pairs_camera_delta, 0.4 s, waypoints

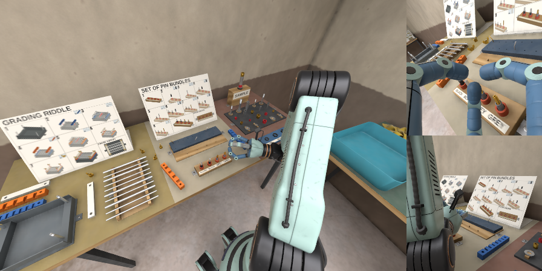R 117 45 681, -98 -13 17, 14 21 97, 16, tips 0 -16 133, 14 8 133, -14 8 133. Base. Camera 638, 0 -71 -71

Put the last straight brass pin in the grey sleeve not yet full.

position x=-9 y=-9 z=-15 rotation rx=-3.3 ry=+9.5 rz=-9.4 grip=-1 thumb thumb_x=+0 thumb_y=+1 thumb_z=+0 index index_x=+0 index_y=+0 index_z=+0 middle middle_x=+0 middle_y=+0 middle_z=+0
